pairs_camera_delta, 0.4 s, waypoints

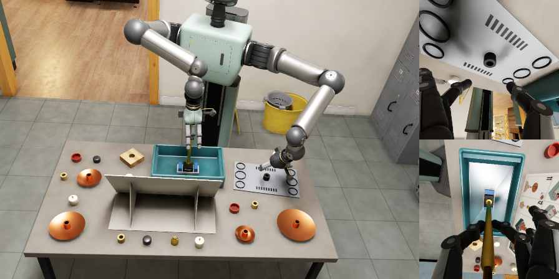R -80 -20 1587, -9 76 65, 19 65 -73, 8, tips 0 -15 144, 23 78 145, 0 11 146, -23 78 145. L 270 122 1682, -28 33 90, -91 20 -36, 63, tips 0 41 145, 23 -100 131, 0 -40 147, -23 -102 129. Base. Camera 1245, 9 -76 -65

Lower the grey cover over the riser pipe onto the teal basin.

R: position x=+1 y=-1 z=+0 rotation rx=+0.3 ry=-2.2 rz=-1.8 grip=+2 thumb thumb_x=+0 thumb_y=-1 thumb_z=+0 index index_x=+0 index_y=+1 index_z=+0 middle middle_x=+0 middle_y=+1 middle_z=+0 ring ring_x=+0 ring_y=+0 ring_z=-1 | L: position x=+0 y=+0 z=+0 grip=+1 thumb thumb_x=+0 thumb_y=+0 thumb_z=+0 index index_x=+0 index_y=-2 index_z=-2 middle middle_x=+0 middle_y=+0 middle_z=+0 ring ring_x=+0 ring_y=-1 ring_z=+0 | base forward=+0 left=+0 turn_left=+0.0
